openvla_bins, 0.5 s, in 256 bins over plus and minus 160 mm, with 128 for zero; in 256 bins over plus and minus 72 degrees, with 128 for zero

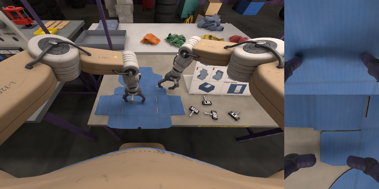R 160 -42 659, -21 56 80, -98 -12 -17, 40, tips 0 -29 130, 0 28 130. L -48 39 621, 1 51 86, -100 0 1, 90, tips 0 54 146, 0 -53 146. Base. Head 0 55. Camera 550, 0 -57 -82

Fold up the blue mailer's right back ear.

125 140 146 128 128 128 81 128 128 128 128 128 128 127 130 130 128 128 128 183 128 128 128 128 128 128 128 128 128 128 128
